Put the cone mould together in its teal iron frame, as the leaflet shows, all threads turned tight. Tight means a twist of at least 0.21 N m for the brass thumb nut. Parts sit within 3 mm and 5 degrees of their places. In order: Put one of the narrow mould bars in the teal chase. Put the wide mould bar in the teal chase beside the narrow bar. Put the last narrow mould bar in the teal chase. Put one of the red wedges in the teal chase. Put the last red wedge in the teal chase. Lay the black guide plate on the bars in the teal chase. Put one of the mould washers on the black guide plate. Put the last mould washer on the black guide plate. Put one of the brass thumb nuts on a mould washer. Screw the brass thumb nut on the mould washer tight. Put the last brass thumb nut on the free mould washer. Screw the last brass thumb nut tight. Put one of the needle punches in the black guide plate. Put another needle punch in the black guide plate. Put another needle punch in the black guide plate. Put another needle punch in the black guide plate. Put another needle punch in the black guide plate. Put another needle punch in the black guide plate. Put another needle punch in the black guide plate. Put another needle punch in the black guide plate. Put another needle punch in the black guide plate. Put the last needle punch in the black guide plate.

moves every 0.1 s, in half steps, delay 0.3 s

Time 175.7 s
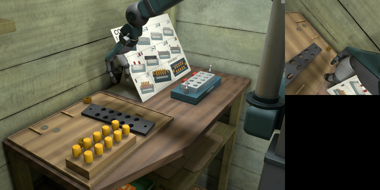C526 R480598482521597489414524545022t515521624i515572625m506544574e567502441

B550503568
B545503561
B537502551
R500500498 B528501539
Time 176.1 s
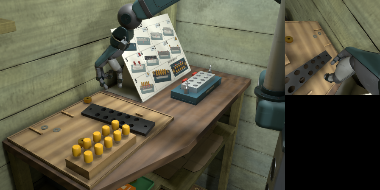C526 R475597469523597494406524525022t515521624i515572625m506544574e568502448

B518501524
R502498500 B508501511
R501500502
R500500500
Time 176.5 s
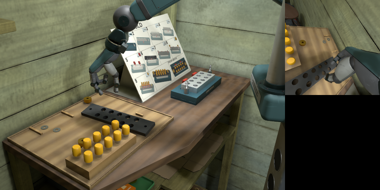C526 R472598460524597497403524511022t515521624i515572625m506544574e568502454

hold
hold
R500508502t500494500i500507500 B500500500
R499516506t500485500i500515500
